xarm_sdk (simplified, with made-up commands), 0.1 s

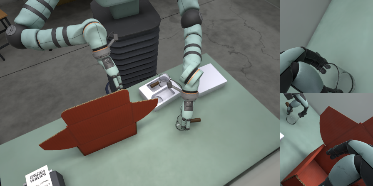R 427 -188 194, 0 0 -100, 99 14 0, 81, tips 13 -10 103, 18 89 104, 3 90 105. L 620 32 54, 0 0 -100, -92 38 0, 44, tips 13 -10 105, 18 -67 105, 3 -66 105. Base. Camera 917 -259 800, -54 19 -82, 36 93 -2
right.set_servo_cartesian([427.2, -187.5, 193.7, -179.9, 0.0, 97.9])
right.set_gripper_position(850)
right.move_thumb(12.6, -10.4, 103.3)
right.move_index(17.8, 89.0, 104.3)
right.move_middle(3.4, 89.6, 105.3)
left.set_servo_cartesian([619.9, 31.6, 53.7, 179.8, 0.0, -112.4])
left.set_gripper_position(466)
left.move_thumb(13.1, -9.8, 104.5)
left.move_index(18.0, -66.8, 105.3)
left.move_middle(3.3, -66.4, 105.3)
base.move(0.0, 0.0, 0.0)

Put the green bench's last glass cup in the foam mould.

right.set_servo_cartesian([427.0, -187.4, 193.8, -179.9, 0.0, 97.9])
right.move_thumb(12.6, -10.3, 103.3)
left.set_servo_cartesian([612.5, 29.0, 82.8, 179.8, 0.1, -110.9])
left.set_gripper_position(307)
left.move_thumb(14.0, -30.1, 101.6)
left.move_index(17.4, -53.3, 103.3)
left.move_middle(3.4, -58.4, 103.6)
base.move(-0.1, -0.1, 0.0)
